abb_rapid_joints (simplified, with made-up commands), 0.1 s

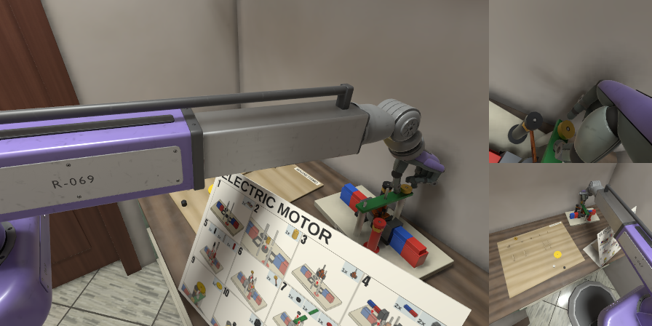R joints 11 85 257 -2 -48 2, 883 -151 134, -1 -1 -100, 98 -22 0, 18, tips 15 22 122, 16 73 123, 6 36 87, -8 31 78, -18 32 70. Torso joints 696. Base. Camera 282 -422 584, 41 72 -57, 86 -51 -3
MoveAbsJ [11.0,85.3,256.6,-1.9,-48.4,2.2], v10, fine, tool0;
g_MoveTo 17.8;
Set_thumb [15.3,21.5,122.3];
Set_index [15.6,72.7,122.6];
Set_middle [6.3,36.0,86.7];
Set_ring [-8.4,31.4,78.0];
Set_little [-18.2,31.8,70.3];
Set_torso [695.8];
Set_base [0.0,0.0,0.0];

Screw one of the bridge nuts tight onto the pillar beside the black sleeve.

MoveAbsJ [14.3,85.4,271.1,17.7,-52.2,-30.7], v800, fine, tool0;
g_MoveTo 17.5;
Set_thumb [15.3,21.4,122.3];
Set_index [15.0,72.3,122.6];
Set_middle [6.3,35.9,86.7];
Set_ring [-8.5,30.8,77.2];
Set_little [-17.9,31.6,70.3];
Set_base [0.1,0.0,0.0];
